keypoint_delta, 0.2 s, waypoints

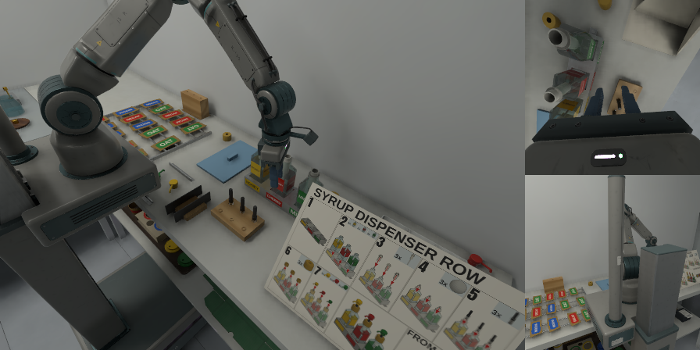R 67 466 543, 10 99 -3, -31 0 -95, 34. Base. Camera 648, 4 64 76, 100 -6 0

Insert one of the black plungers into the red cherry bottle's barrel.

R461523488508499497508499497 B500500500
